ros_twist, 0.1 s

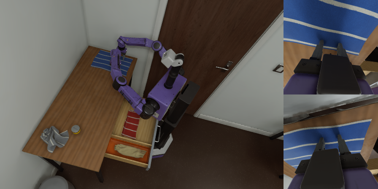R 653 -203 137, 0 0 -100, -94 -35 0, 44. L 589 -33 137, 0 0 -100, -94 -35 0, 47. Base. Camera -109 834 1365, 23 -53 -82, -82 -56 14

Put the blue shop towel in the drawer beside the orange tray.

right_twist: {linear: {x: 0.002, y: -0.001, z: -0.020}, angular: {x: 0.00, y: 0.00, z: 0.00}}
right_gripper: {position: 0.044}
left_twist: {linear: {x: 0.003, y: -0.001, z: -0.019}, angular: {x: 0.00, y: 0.00, z: 0.00}}
left_gripper: {position: 0.047}
cmd_vel: {linear: {x: 0.000, y: 0.000}, angular: {z: 0.00}}
